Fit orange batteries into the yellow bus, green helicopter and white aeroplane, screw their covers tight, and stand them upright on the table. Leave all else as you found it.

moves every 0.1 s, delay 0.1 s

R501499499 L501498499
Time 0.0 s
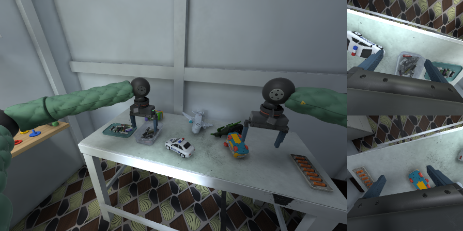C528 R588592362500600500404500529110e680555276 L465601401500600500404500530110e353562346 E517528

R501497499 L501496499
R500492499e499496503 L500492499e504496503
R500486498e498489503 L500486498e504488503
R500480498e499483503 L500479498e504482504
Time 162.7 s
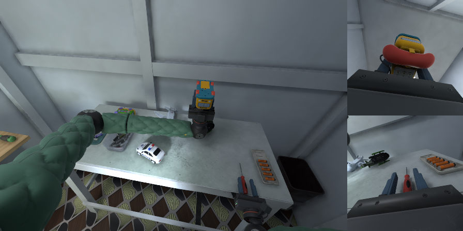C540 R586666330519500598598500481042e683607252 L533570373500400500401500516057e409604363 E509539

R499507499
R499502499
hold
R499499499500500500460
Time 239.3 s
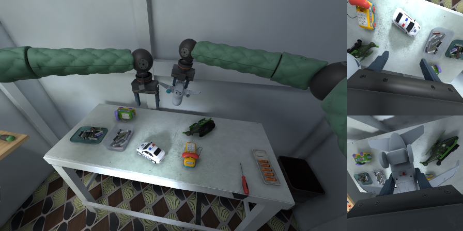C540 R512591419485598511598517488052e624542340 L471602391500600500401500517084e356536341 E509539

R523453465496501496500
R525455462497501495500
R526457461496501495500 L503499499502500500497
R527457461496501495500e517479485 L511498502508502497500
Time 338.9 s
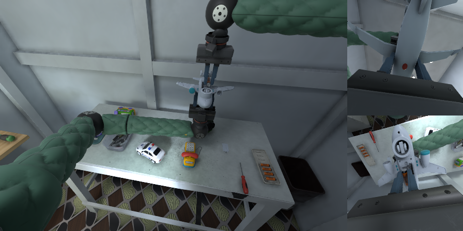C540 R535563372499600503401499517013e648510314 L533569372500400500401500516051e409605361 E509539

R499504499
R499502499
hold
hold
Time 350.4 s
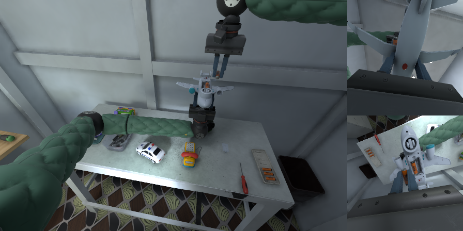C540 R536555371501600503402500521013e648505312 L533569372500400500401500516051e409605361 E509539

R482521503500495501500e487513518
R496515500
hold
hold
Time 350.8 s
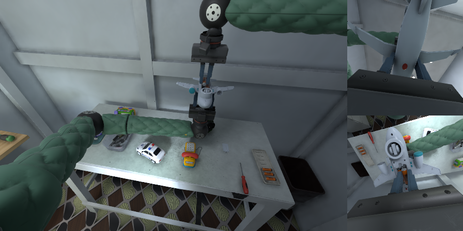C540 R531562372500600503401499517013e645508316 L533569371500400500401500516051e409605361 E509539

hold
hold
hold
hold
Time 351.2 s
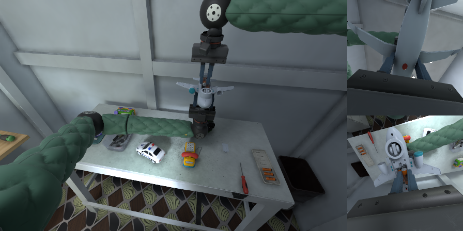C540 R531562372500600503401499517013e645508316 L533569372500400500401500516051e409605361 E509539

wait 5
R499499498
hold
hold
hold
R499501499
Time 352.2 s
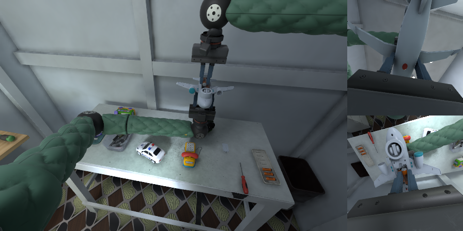C540 R531562372500600503401499517013e645508316 L533569372500400500401500516051e409605361 E509539

R499503499
R499505499500499499500
R499505499
hold
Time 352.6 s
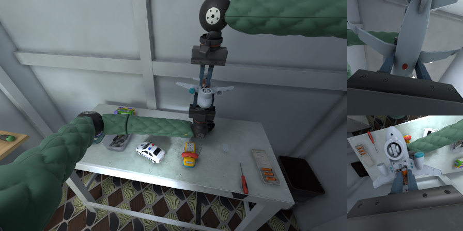C540 R531564372500600503401500516013e645509317 L533569372500400500401500516051e409605361 E509539

hold
hold
R499499499501500500506
hold
R499499499500500500500
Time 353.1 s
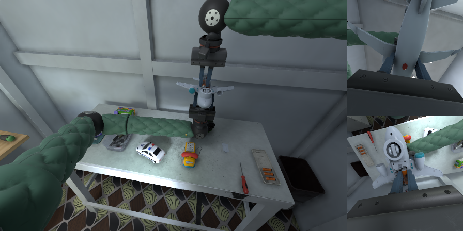C540 R531564372500600503401500516019e645509317 L533569372500400500401500516051e409605361 E509539

hold
R499497499
R499493498
R499491498
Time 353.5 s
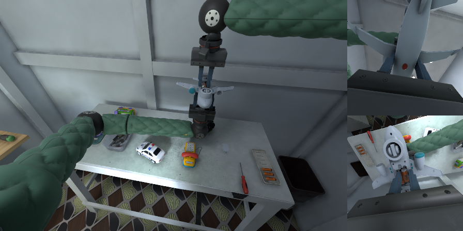C540 R531564372500600503401500516019e645508316 L533569372500400500401500516051e409605361 E509539

R499491498
R500492500500500500481
R502495503
R504499505
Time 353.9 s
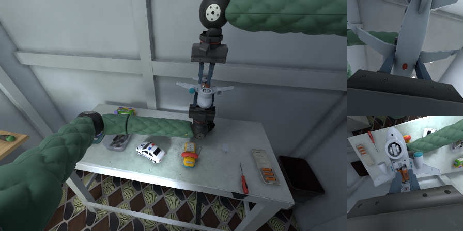C540 R531561373500600503401500516019e645508316 L533569372500400500401500516051e409605361 E509539

R504502506
R503503504
R501505502
R500506499
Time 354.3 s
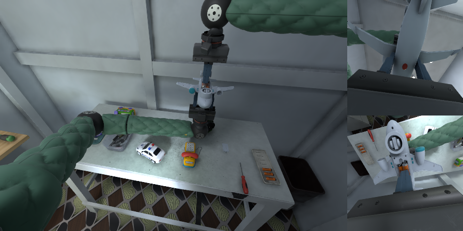C540 R533562375500600503401500516000e645509316 L533569372500400500401500516051e409605361 E509539

R499506498
R499505497
R499505497
R499503497
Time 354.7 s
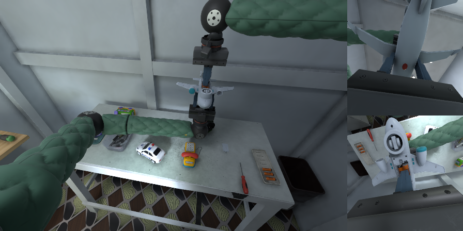C540 R533565375500600503401500516000e646511317 L533569372500400500401500516051e409605361 E509539

R499503497
R499503498
R499503499
R499503500
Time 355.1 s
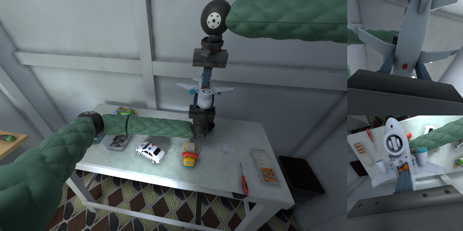C540 R533566375500600503401500516000e646511317 L533570371500400500401500516051e409605361 E509539

R499503501
hold
hold
hold
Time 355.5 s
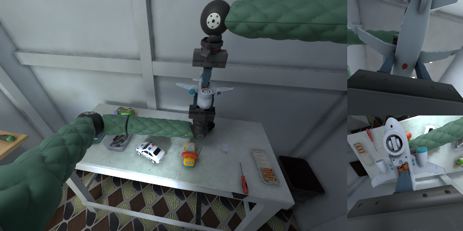C540 R533566375500600503401500516000e646511317 L533570372500400501401500516051e409605361 E509539

hold
R500489499e497496501
R502476498500500500515
R516469498
R534472499500500500540
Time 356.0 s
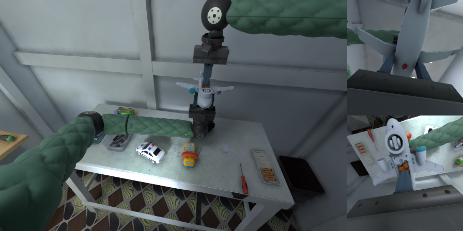C540 R534560375500600503401500516000e647508314 L533569371500400500401500516051e409605361 E509539

R550481500500500500540e528506475
R558492500500500500520e532511472
R561498501e533515471
R560499501e530516472
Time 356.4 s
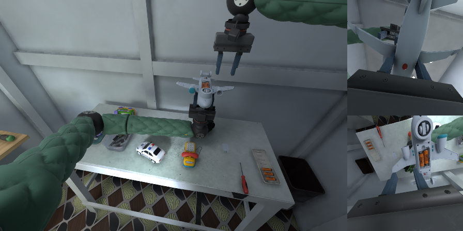C540 R556554375500600503401499516043e661511300 L533569372500400500401500516051e409605361 E509539

R560499501e528518472
R559498501500501499500e525517473
R560500501e523516473
R558504501e521518475
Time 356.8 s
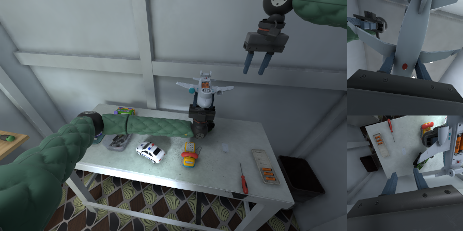C540 R582554376500600502401499517043e674517286 L533569372500400500401500516051e408605361 E509539

R549520500e518522480
R536537500499500499500e513523488
R514550500e507524499
R495555500e501523509
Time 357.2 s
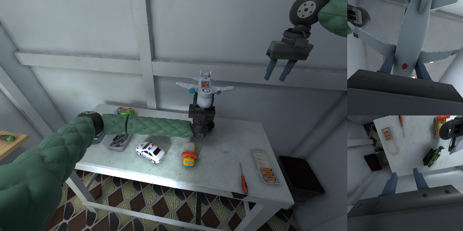C540 R601566377500600502401500517043e680526279 L533569372500400500401500516051e408605362 E509539

R485558499e498521513
R483556498e497520514
R483558497e496523516
R483557498500501501500e494522518
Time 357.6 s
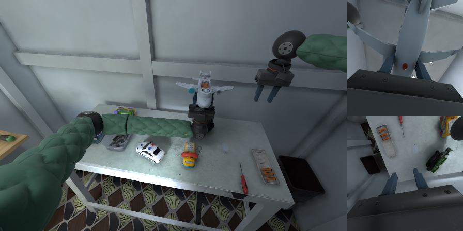C540 R596592377501600501401500517043e680534282 L533569372500400500401500516051e408605361 E509539

R483557498e493524519
R483557499500500500500e491524521
R483558499e490526522
R483557499500500500500e488525523
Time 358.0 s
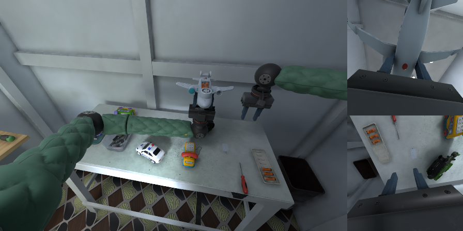C540 R589617377500600501402500517043e677544289 L533569372500400500401500516051e408605361 E509539

R484557498e488525521
R484558498e487528522
R484556499e486528523
R484552499
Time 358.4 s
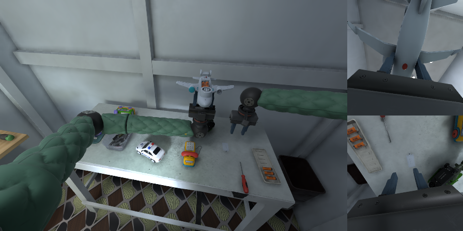C540 R583643376500600500402500518043e673554297 L533569372500400500401500516051e408604361 E509539

R487543497500500500500
R491527499
R495514499
hold
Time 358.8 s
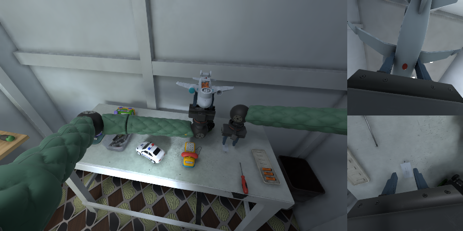C540 R578660376500600500402500518043e670561301 L533569372500400500401500516051e408605361 E509539

R499498499
hold
hold
hold
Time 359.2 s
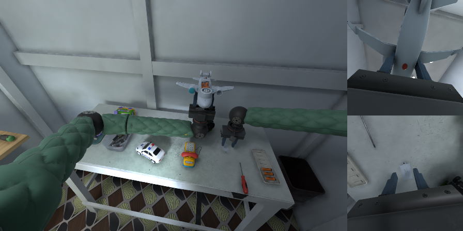C540 R578660376500600500402500518043e670561301 L533569372500400500401500516051e408605361 E509539

hold
R499498500
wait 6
R499507499
R499516500e493510508
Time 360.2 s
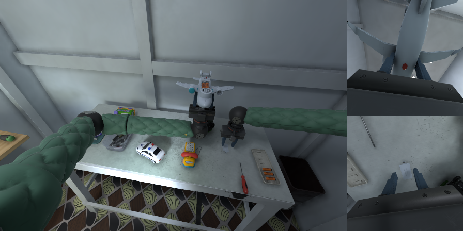C540 R578661376500600500402500518043e670562301 L533569372500400500401500516051e409605361 E509539

R499521501e492512509
R500520501e492511509
R499516499
R499509499500500500500
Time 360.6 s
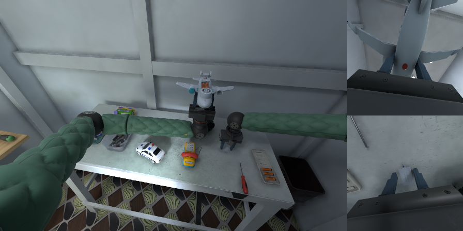C540 R578670377500600500402500518043e668565303 L533569372500400500401500516051e408605361 E509539

hold
hold
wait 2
R499499499500500500497
hold
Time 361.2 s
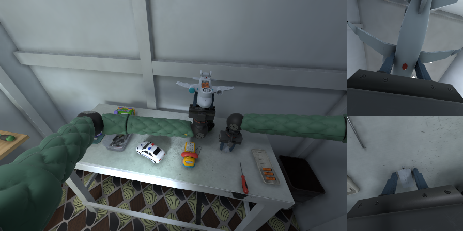C540 R578671377500600500402500518043e668565303 L533569372500400500401500516051e409605361 E509539

hold
R499499499500500500497
hold
R499499500500500500497
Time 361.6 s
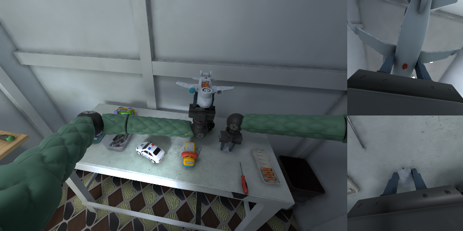C540 R578671377500600500402500518038e668565303 L533569372500400500401500516051e408605361 E509539

hold
R499499499500500500497
hold
R499499499500500500497
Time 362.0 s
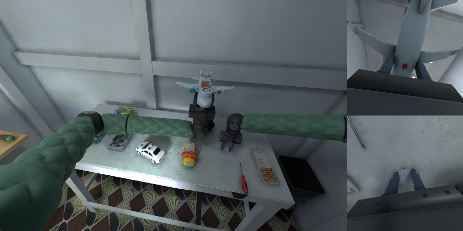C540 R578671377500600500402500518033e668565303 L533569372500400500401500516051e409605361 E509539

hold
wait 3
R500485499
R501469500
R503453500e504482496
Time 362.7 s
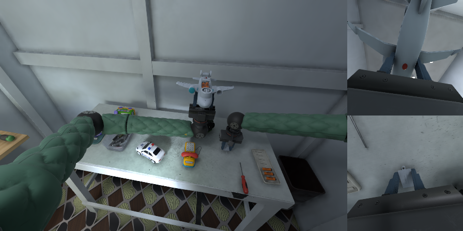C540 R579665377500600500402500518033e669563301 L533569372500400500401500516051e408605361 E509539

R506444499e506476493 Le503501500
R511439501e508474490 Le504502500
R513438502e508476488 Le504503500
R515437502e507476488
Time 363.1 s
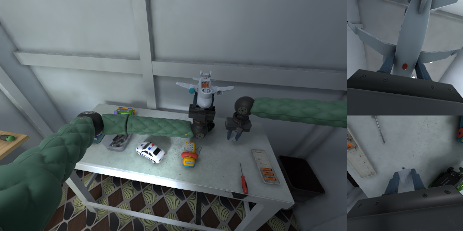C540 R583640378500600500402500518033e674551296 L533569372500400500401500516051e408605361 E509539

R515438501e506478489
R514437502501500499500e505480490
R514437502e504477490
R515437501e503478490
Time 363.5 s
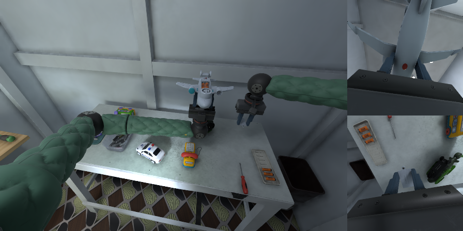C540 R590614379500600501402500518033e677541288 L533569372500400500401500516051e408605361 E509539

R514438501e502481492
R514437502e501482494
R514437502500500500500e500481494
R514439501e499482495
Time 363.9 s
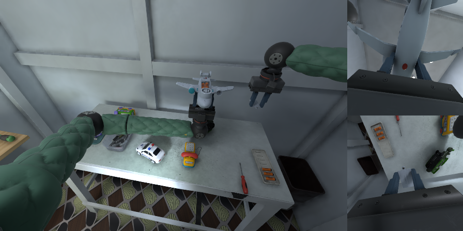C540 R597587380500600501402500518033e679531283 L533569372500400500401500516051e408605361 E509539

R513439501e497482498
R506436500e494479502
R493442498e490479509
R471454496501499500500e484479518
